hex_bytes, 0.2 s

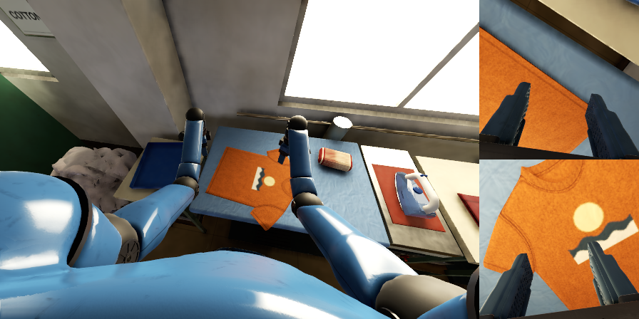R 232 672 484, 0 100 0, -65 0 -76, 60. L -192 684 550, 0 100 0, -18 0 98, 60. Base. Head 10 55. Camera 1692, 0 82 57, 100 0 0

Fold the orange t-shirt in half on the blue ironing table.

88B7177787FB7F86B95C96858C276380480A9775C9800800800800800
